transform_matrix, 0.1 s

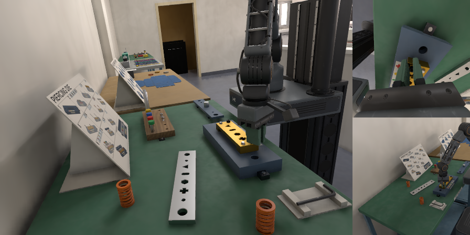R 296 346 76, 0 0 -100, 87 50 0, 12. Base. Camera 592 870 371, -14 -93 -34, -98 19 -11
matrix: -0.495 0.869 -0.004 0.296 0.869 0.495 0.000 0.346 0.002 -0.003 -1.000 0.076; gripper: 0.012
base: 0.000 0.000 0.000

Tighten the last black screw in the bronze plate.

matrix: -0.012 1.000 -0.002 0.302 1.000 0.012 -0.002 0.346 -0.002 -0.002 -1.000 0.076; gripper: 0.000
